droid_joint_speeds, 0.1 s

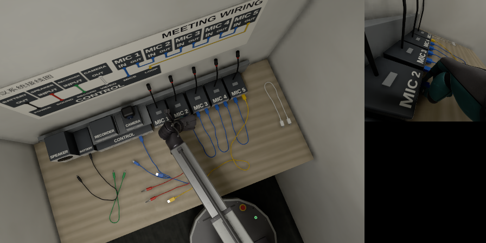R joints -7 75 303 -42 -77 126, 850 -32 33, 30 -8 -95, -22 -98 1, 0, tips 8 38 119, 16 63 122, 7 32 74, -8 28 69, -16 29 61. Torso joints 699. Base. Camera 611 104 1404, 17 -7 -98, -42 -91 0

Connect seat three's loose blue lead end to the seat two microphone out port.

[0.00, 0.00, -0.019, 0.00, 0.00, 0.00, 1.00, -0.010, -0.011, 0.000, 0.000, 0.000, 0.000, 0.000, 0.000, 0.000, 0.000, 0.010, -0.009, 0.009, 0.000, 0.010, 0.000, 0.000, 0.000, 0.00]
